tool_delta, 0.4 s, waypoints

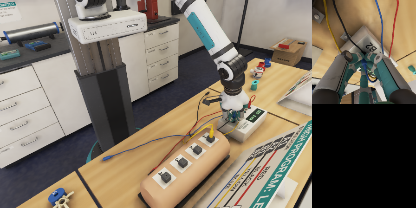R 289 501 593, 25 95 16, 79 -30 54, 9, tips 0 -14 147, 12 -2 147, 6 10 148, -6 10 148, -12 -2 147. Base. Camera 581, -3 58 82, 100 6 0

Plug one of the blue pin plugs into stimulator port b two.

R500498509501499500491t500502499i491501496m498495498r508486492l509501496 B500500500
